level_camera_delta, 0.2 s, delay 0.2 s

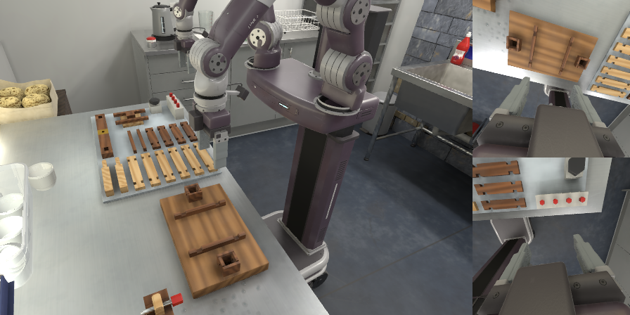R -198 441 1279, 0 100 0, -52 0 85, 80. L -43 404 581, 0 100 0, -49 0 87, 77. Base. Camera 673, 2 58 81, 100 -4 0

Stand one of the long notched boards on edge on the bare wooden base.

R520532423499469500462 L486508525500526500460 B500500500
